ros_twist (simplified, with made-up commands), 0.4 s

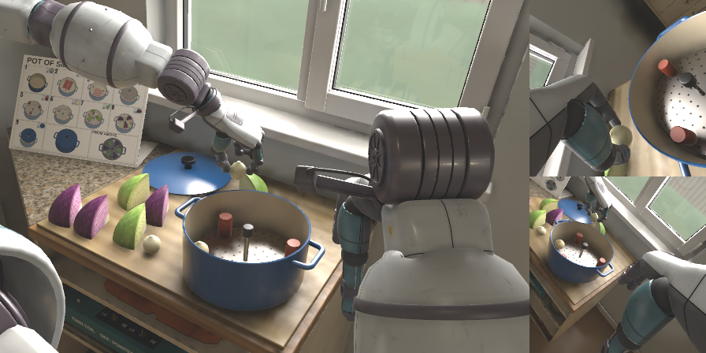R 450 -453 296, 0 0 -100, 92 39 1, 119, tips 21 -14 152, 30 130 154, 6 130 154. L 765 -95 195, 31 16 -94, -46 89 0, 18, tips 21 -30 153, 23 -84 155, 9 -54 84. Base. Camera -23 -551 672, 79 39 -48, 48 -87 9

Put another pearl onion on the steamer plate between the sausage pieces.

right_twist: {linear: {x: 0.000, y: 0.000, z: 0.000}, angular: {x: 0.00, y: 0.00, z: 0.00}}
right_gripper: {position: 0.119}
right_thumb: {thumb_x: 0.000, thumb_y: 0.000, thumb_z: 0.000}
right_index: {index_x: 0.000, index_y: 0.000, index_z: 0.000}
right_middle: {middle_x: 0.000, middle_y: 0.000, middle_z: 0.000}
left_twist: {linear: {x: -0.029, y: -0.189, z: -0.011}, angular: {x: 0.00, y: -0.01, z: -0.97}}
left_gripper: {position: 0.003}
left_thumb: {thumb_x: 0.000, thumb_y: 0.000, thumb_z: 0.000}
left_index: {index_x: 0.000, index_y: 0.000, index_z: 0.000}
left_middle: {middle_x: 0.000, middle_y: 0.000, middle_z: 0.000}
cmd_vel: {linear: {x: 0.000, y: 0.000}, angular: {z: 0.000}}
